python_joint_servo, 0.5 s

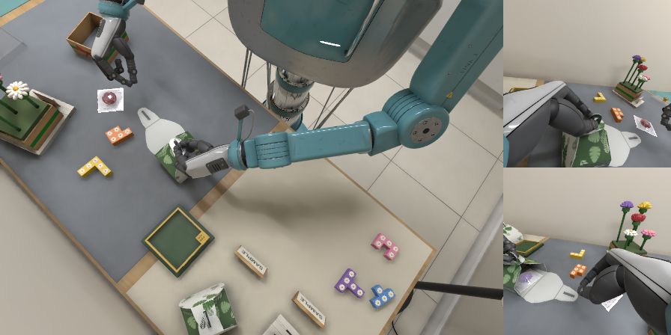R joints 58 92 -121 121 122 30 1, 295 -357 89, 26 55 -79, 91 -42 0, 0, tips 15 40 123, 17 52 124, 6 44 72. L joints 33 8 -65 77 52 -21 45, 401 -166 90, -26 -80 -54, -95 31 0, 0, tips 16 -36 124, 17 -52 126, 6 -44 74. Torso joints 441. Base. Camera 586 33 705, -32 -5 -94, -39 92 9
right.servo_j([1.007, 1.604, -2.118, 2.113, 2.126, 0.529, 0.017])
right.gripper.move(0.000)
right.move_thumb(0.015, 0.040, 0.123)
right.move_index(0.017, 0.052, 0.124)
right.move_middle(0.006, 0.044, 0.072)
left.servo_j([0.570, 0.138, -1.140, 1.341, 0.904, -0.374, 0.793])
left.gripper.move(0.000)
left.move_thumb(0.016, -0.036, 0.124)
left.move_index(0.017, -0.052, 0.126)
left.move_middle(0.006, -0.044, 0.074)
torso.move(0.441)
base.move(0.000, 0.000, 0.000)

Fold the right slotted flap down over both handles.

right.servo_j([1.007, 1.595, -2.116, 2.116, 2.146, 0.534, 0.001])
right.move_thumb(0.015, 0.036, 0.124)
right.move_index(0.016, 0.058, 0.126)
right.move_middle(0.006, 0.044, 0.074)
left.servo_j([0.571, 0.145, -1.138, 1.356, 0.916, -0.370, 0.793])
left.move_thumb(0.016, -0.044, 0.122)
left.move_index(0.018, -0.046, 0.123)
left.move_middle(0.006, -0.044, 0.069)
